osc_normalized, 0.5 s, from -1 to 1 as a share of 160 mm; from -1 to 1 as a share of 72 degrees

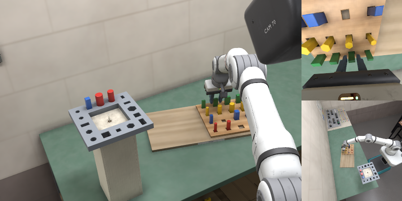R 742 -403 836, 28 -13 -95, 42 91 0, 29. Camera -229 483 1738, 72 -41 -56, -54 -84 -7

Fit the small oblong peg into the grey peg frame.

[0.001, 0.001, -0.004, 0.000, 0.000, 0.000, 0.80]
